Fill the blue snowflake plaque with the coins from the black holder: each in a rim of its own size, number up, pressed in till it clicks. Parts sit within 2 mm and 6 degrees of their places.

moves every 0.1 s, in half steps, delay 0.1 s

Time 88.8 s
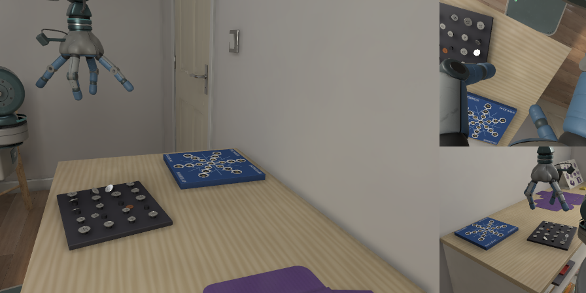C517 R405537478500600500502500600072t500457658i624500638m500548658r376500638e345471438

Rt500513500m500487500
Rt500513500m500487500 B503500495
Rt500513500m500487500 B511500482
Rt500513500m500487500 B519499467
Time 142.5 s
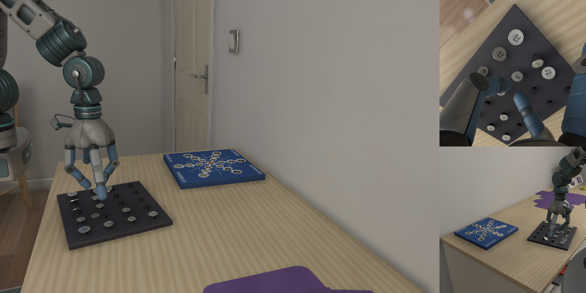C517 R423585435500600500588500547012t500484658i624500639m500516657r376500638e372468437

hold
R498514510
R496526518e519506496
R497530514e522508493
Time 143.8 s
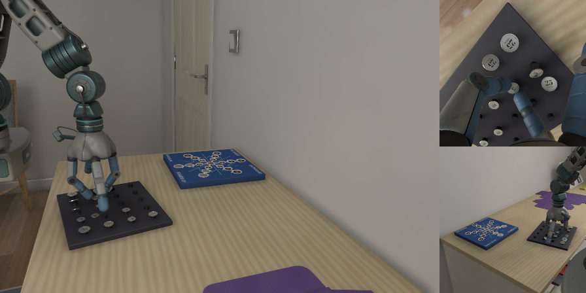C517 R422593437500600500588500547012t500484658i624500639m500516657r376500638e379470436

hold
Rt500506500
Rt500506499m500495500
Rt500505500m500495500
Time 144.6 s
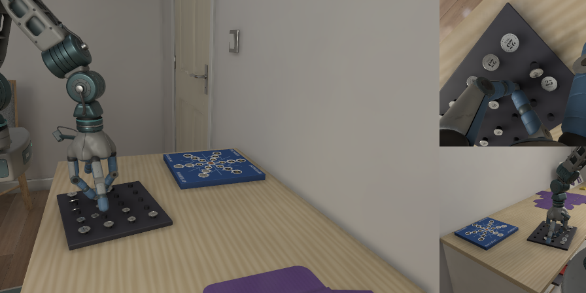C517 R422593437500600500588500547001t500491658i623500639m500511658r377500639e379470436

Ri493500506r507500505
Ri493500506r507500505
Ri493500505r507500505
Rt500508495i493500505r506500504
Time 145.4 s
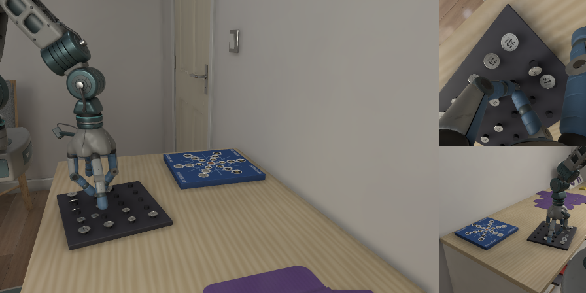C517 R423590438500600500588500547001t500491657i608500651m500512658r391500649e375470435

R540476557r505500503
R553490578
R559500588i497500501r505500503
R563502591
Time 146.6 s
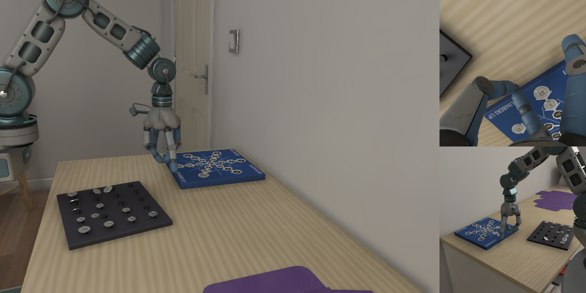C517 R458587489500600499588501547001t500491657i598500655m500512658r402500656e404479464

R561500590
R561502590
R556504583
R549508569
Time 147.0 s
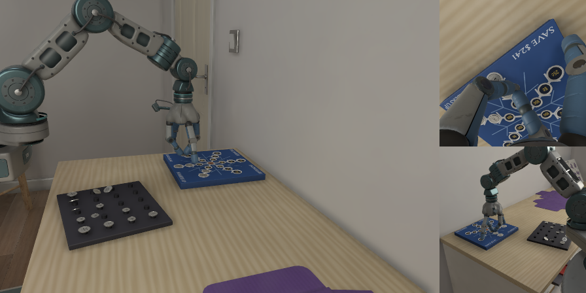C517 R473587511499600499588501547001t500491657i598500655m500512658r402500656e416489481

R537510552
R523510534
R512506519
R504502507
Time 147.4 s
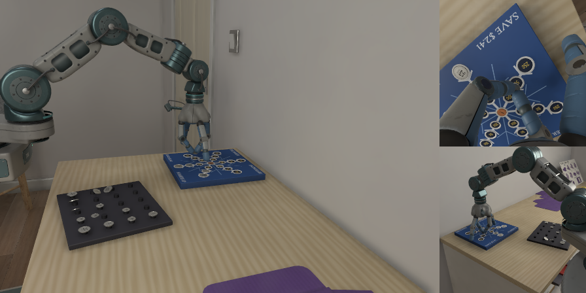C517 R478589519500600499588501547001t500491657i598500655m500512658r402500656e420495488

hold
R500500498
hold
R500506500
R500514502
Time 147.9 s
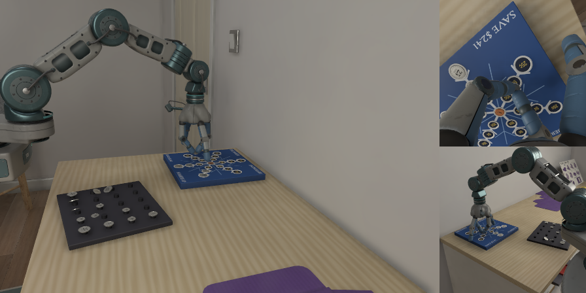C517 R479589519500600500588500547001t500491657i598500655m500512658r402500656e420495488

R500518502
R500516500
R500512498
R500508500
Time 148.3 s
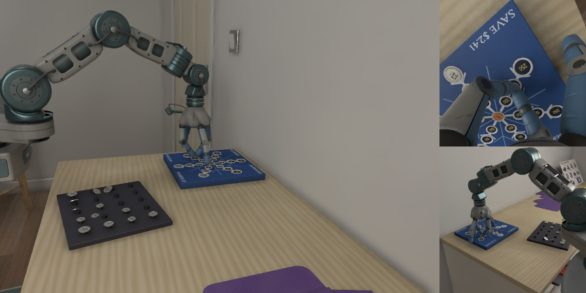C517 R479593519500600500588500547001t500491657i598500655m500512658r402500656e421496488

R500506500
hold
hold
R500500500
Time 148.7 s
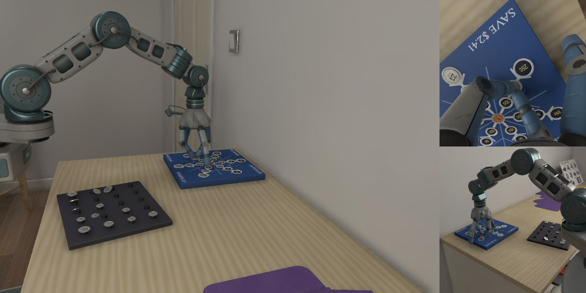C517 R479593519500600500588500547001t500491657i598500655m500512658r402500656e421496488

hold
hold
hold
Ri501500500m500488493r499500500
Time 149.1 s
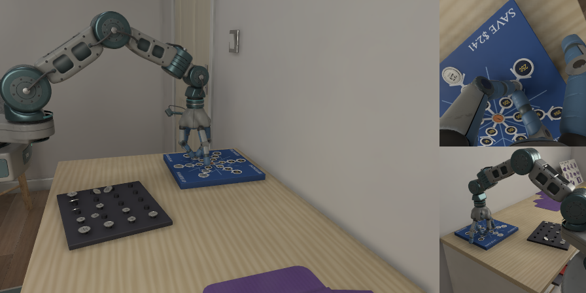C517 R479593519500600500588500547001t500491657i598500655m500512658r402500656e421496488

Rt500503498i509500495m500493496r490500495
Rt500496500i519500488m500501499r485500491
Rt500493501m500504500r479500485
Rt500493500i515500490m500505500r482500486
Ri508500494r488500491
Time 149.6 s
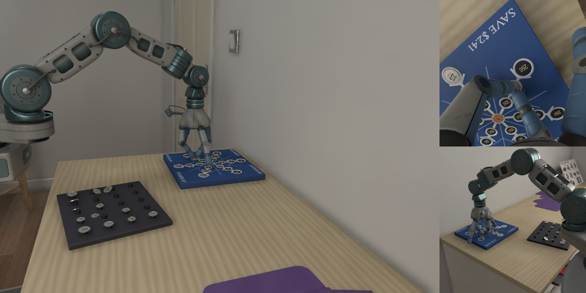C517 R479593519500600500588500547007t500487657i615500645m500513657r385500646e421496488

Rt500498500i506500495r493500495
Ri505500496
R502498500500500498500
R502494500503500497500
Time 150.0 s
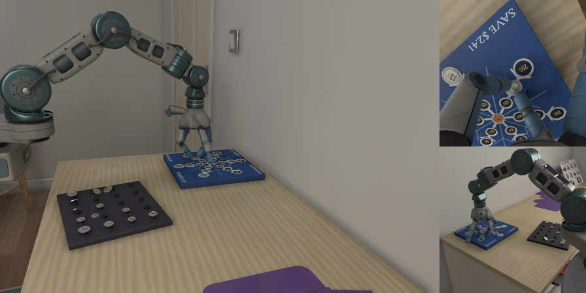C517 R479593519500600500588500547014t500483657i623500639m500516657r376500638e421496488

R505492503506500493500
R513494507507502487500
R518498510507500487500
R511506507504500493500
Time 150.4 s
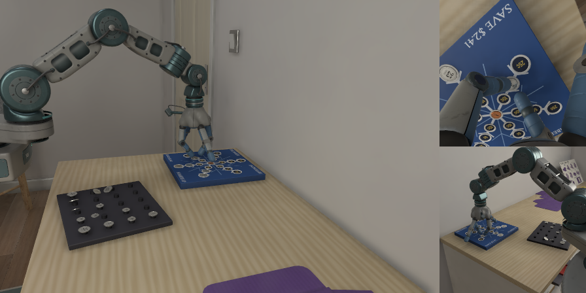C517 R480592520506600503588494547014t500483658i624500638m500516657r376500638e420494487

R502514500
R495520497
R493524496t500499501
R495522497t500497502
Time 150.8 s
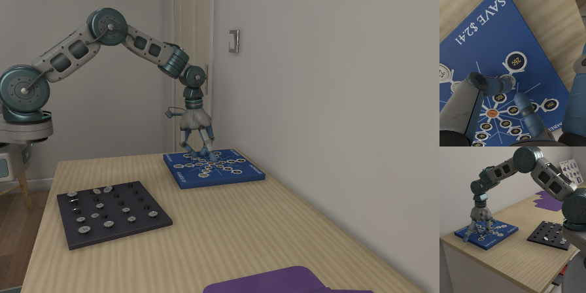C517 R481593520509599505588490546010t500487655i624500638m500516657r376500638e420494487

R498520500t500495503
Rt500492504
R502518500t500491505
R502512500t500490506
R502500500t500489506
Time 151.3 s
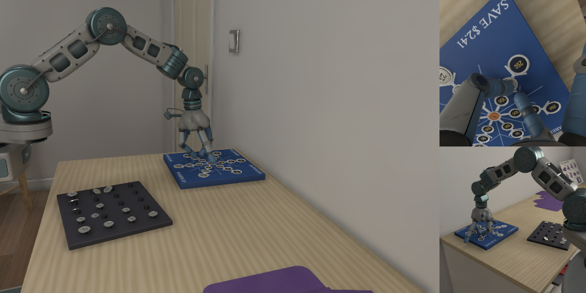C517 R481594520509599505588490546008t500489654i624500638m500516657r376500638e420494487

R499484494t500489506
R493468478500500502500t500489505
R490460455500500502500t500496501
R487472425t500504498
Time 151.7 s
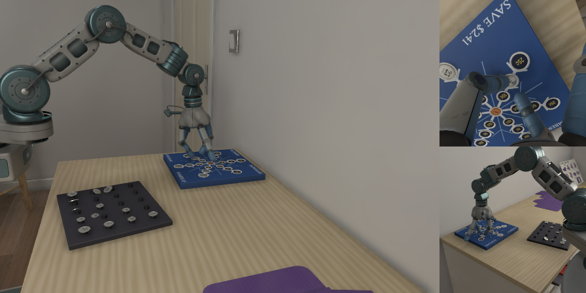C517 R480590518509600505588490546019t500479660i624500638m500516657r376500638e418492485

R484488404499500504500t500506497
R482496393
R482498393497500503500
R482500395t500501499
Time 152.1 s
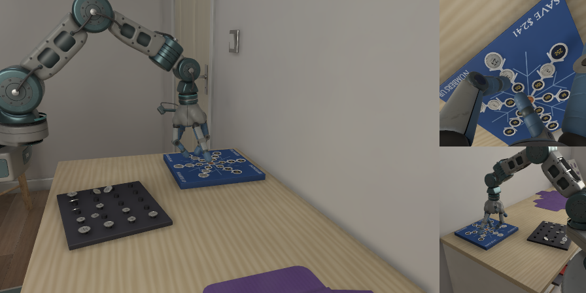C517 R477586500507600504588492546015t500483658i624500638m500516657r376500638e415486473

R482500395497500503500
R482498395
R482498395499500504500
R482498395499500504500
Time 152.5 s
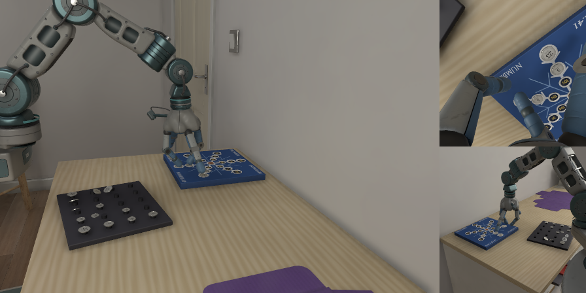C517 R473586477506600503588494547014t500484657i624500638m500516657r376500638e411482460

R482500395e484498439
R484498395497500503500
R482498393
R484498395497502503500
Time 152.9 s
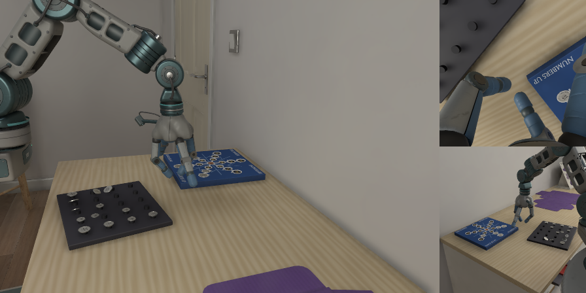C517 R469586452503600502588496547014t500484657i624500638m500516657r376500638e406481445

R482500395
R482500395499500504500
R482498401
R485498414498500501500
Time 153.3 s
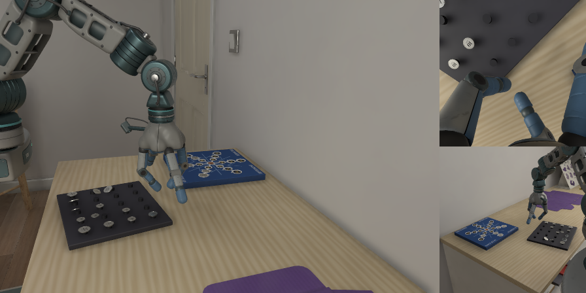C517 R465586432501600501588498547014t500484657i624500638m500516657r376500638e404481437

R488498436498500501500
R492500457
R496500472
hold
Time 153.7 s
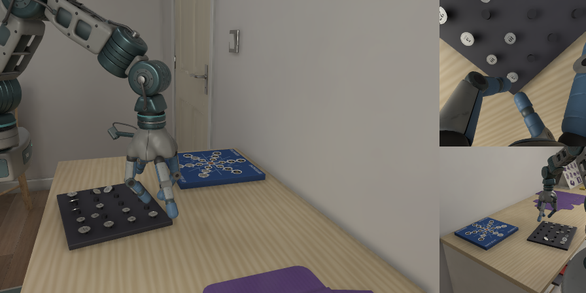C517 R463585417500600501588500547014t500484657i624500638m500516657r376500638e403482429

hold
hold
hold
R498512510
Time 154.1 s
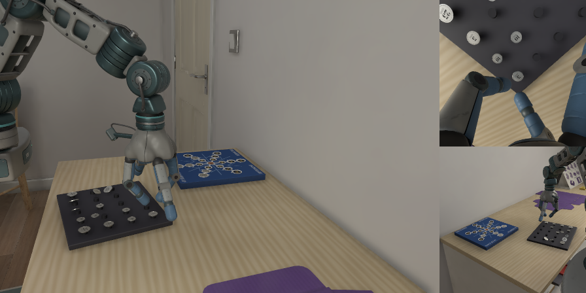C517 R463585416500600500588500547014t500484657i624500638m500516657r376500638e403482429

R495524519
R496530516
R499528506
R500522500
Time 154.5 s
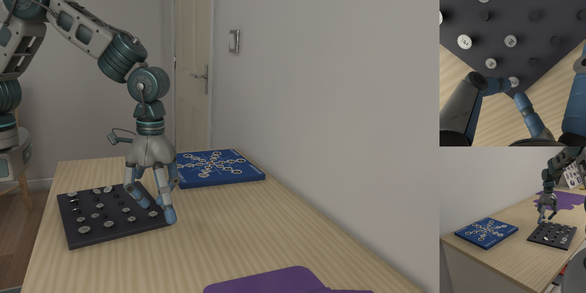C517 R462589418500600500588500547014t500484657i624500638m500516657r376500638e404483430

R500516500
R500510500
R500506500
hold
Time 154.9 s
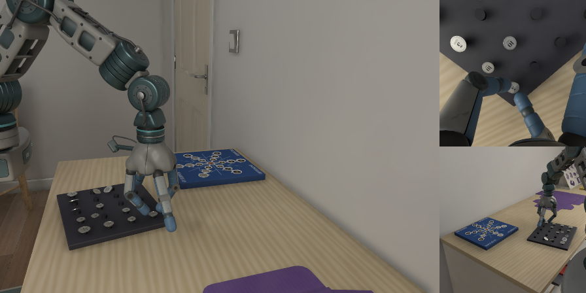C517 R462593418500600500588500547014t500484657i624500638m500516657r376500638e406484430

hold
hold
Rt500504500m500495500
hold
Rt500504500
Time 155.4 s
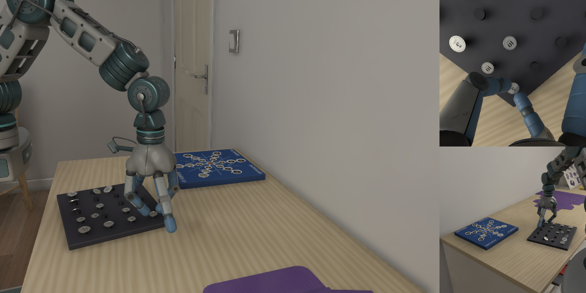C517 R462593419500600500588500547010t500485657i624500638m500515657r376500638e406484430

Rt500505500m500495500
Rm500495500
Rt500505500m500495500
Rt500501499m500498499
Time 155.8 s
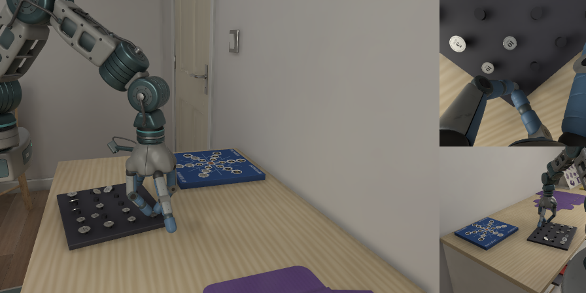C517 R462593418500600500588500547002t500490658i624500638m500510658r376500638e406484430

Rt500504497i499500501m500494496r502500501
Rt500507495i495500504m500489493r505500504
Rt500508495i493500506m500487492r507500506
Ri493500506r507500505
